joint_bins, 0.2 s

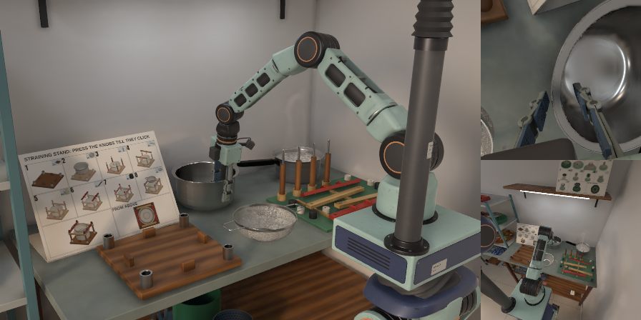R joints -3 51 12 81 -18 39 -67, 658 107 922, 19 0 -98, 98 -1 19, 49. Torso joints 424. Base. Camera -655 961 1551, 77 -55 -32, -58 -82 1

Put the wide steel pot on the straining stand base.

128 128 128 128 128 128 128 17 128 128 128 128
